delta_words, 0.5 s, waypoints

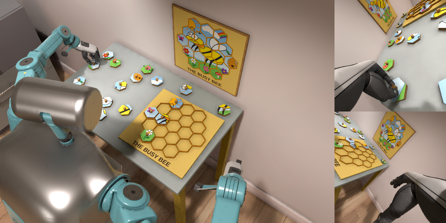R 148 912 383, 0 100 0, 40 0 92, 96, tips 15 -12 123, 21 106 124, 4 106 125. L -446 1077 1138, 0 100 0, -98 0 -20, 3, tips 15 -32 125, 16 -56 126, 6 -44 74. Base. Camera 1104, -4 80 60, 100 5 0

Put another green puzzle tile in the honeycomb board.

R right 0 L up 21 near 1 tipaway 0 close 2t500490497i501509496m500500495 B500500500
